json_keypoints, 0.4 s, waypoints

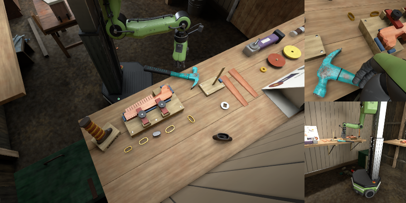R 413 -293 913, 33 30 -89, -33 -85 -41, 54, tips 15 13 124, 21 81 126, 4 82 125, -12 82 122. Base. Camera 223 -876 1623, 1 43 -90, 100 -3 -1
{"arm": {"points": [373.3, -329.2, 1020.6, 425.2, -261.8, 928.3, 400.8, -324.6, 898.2], "thumb": [14.9, 12.5, 124.4], "index": [20.8, 81.2, 125.6], "middle": [4.1, 81.6, 125.1], "ring": [-12.1, 81.6, 122.0]}, "base": [0.0, 0.0, 0.000]}

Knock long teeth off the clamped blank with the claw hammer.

{"arm": {"points": [409.5, -377.0, 1014.3, 425.7, -308.3, 910.4, 403.2, -375.9, 888.8], "thumb": [14.5, 11.8, 124.4], "index": [20.7, 80.8, 125.7], "middle": [4.1, 81.8, 125.1], "ring": [-12.1, 81.4, 122.0]}}
